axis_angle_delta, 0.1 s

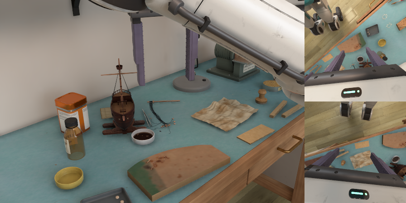R 439 33 212, 0 0 -100, 0 100 0, 128. L 343 384 252, 0 0 -100, 8 100 0, 86. Camera -203 565 470, 87 -24 -43, -28 -96 -3

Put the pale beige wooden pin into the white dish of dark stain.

right position: 0.0 0.0 0.0
left position: 1.1 0.8 -2.6; rotation: 0.00 0.00 -1.00 8.5; gripper: 4.6
